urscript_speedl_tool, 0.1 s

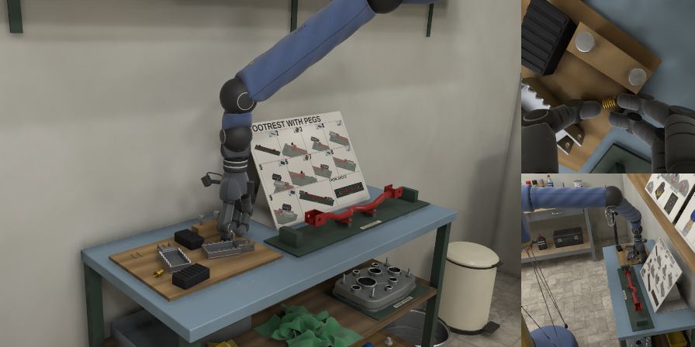R -52 529 1235, -1 100 0, 31 0 95, 16, tips 0 -22 158, 15 22 159, -15 11 158. Camera 1370, 1 28 96, 100 -3 0

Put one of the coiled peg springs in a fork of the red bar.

speedl(in_tool([0.000, 0.000, 0.000, 0.00, 0.00, 0.00]), a=5)
rq_move(204)
set_thumb([0.000, -0.010, 0.001])
set_index([0.000, 0.012, -0.001])
set_middle([0.000, 0.000, 0.000])
